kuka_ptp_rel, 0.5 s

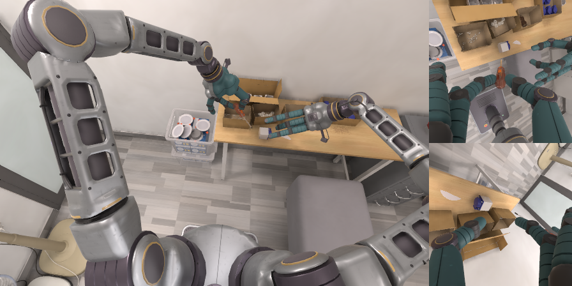R joints 65 76 71 86 125 -60 68, 741 -281 226, 14 63 -76, -52 70 49, 75, tips 0 -53 232, 37 159 211, 0 51 235, -37 164 206. L joints 10 42 22 100 -18 32 95, 739 -11 358, 14 -44 -89, -26 -88 39, 19, tips 0 25 231, 37 -142 224, 0 -22 234, -37 -124 232. Torso joints 229. Camera 45 6 1166, 51 6 -86, 12 -99 0

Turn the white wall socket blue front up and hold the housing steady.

R: PTP_REL {A1 -4.63, A2 5.78, A3 -0.26, A4 -5.39, A5 -9.54, A6 -1.26, A7 -28.97}
R: GRIP(75.3)
L: PTP_REL {A1 -15.62, A2 10.04, A3 -8.87, A4 -22.53, A5 -10.85, A6 27.19, A7 11.42}
L: GRIP(4.0)
